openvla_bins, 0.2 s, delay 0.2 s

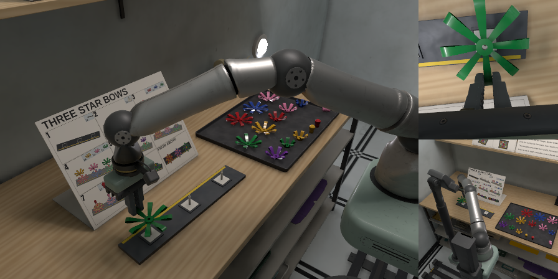R -179 166 821, 0 84 54, -65 41 -64, 11. Camera 1455, 0 -84 -53

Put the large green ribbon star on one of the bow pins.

128 136 133 128 128 128 16
